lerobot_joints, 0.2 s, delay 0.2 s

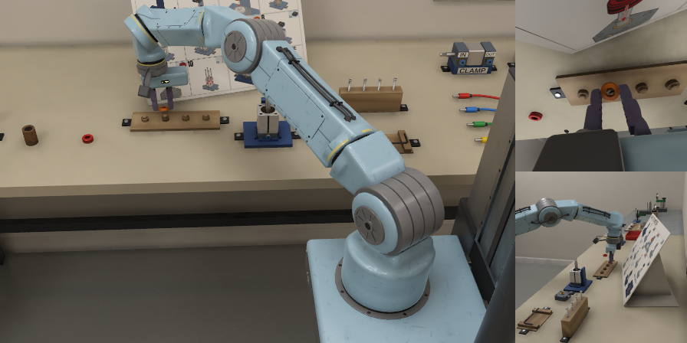R joints 59 69 22 44 -46 89 14, 492 -535 40, -3 9 -100, -99 -11 2, 24. Torso joints 534. Camera 323 706 901, -4 -75 -66, -100 5 1
{"j1.pos": 58.8, "j2.pos": 68.8, "j3.pos": 22.3, "j4.pos": 44.3, "j5.pos": -45.8, "j6.pos": 89.0, "j7.pos": 14.4, "grip.pos": 33, "t1.pos": 533.8}

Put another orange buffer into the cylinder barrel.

{"j1.pos": 65.1, "j2.pos": 55.0, "j3.pos": 25.0, "j4.pos": 64.6, "j5.pos": -44.7, "j6.pos": 78.9, "j7.pos": 22.2, "grip.pos": 1, "t1.pos": 532.8}
